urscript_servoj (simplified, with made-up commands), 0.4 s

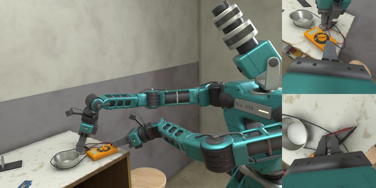R joints 80 44 -69 62 -114 79 30, 640 -386 19, 37 -10 -92, -26 -97 0, 16. L joints 76 -19 -92 68 -166 51 74, 502 -307 40, 72 -58 -38, -63 -78 0, 0. Torso joints 11. Camera 717 588 439, -35 -91 -21, -93 36 -6
right: servoj([1.4001, 0.7730, -1.2115, 1.0794, -1.9914, 1.3836, 0.5302])
right: rq_move(212)
left: servoj([1.3311, -0.3376, -1.6020, 1.1838, -2.8907, 0.8953, 1.2908])
left: rq_move(255)
set_torso([0.011])

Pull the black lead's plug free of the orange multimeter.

right: servoj([1.4355, 0.7611, -1.2084, 1.0639, -1.9856, 1.4299, 0.5277])
left: servoj([1.3253, -0.3424, -1.6094, 1.1653, -2.8629, 0.8921, 1.2768])
left: rq_move(254)
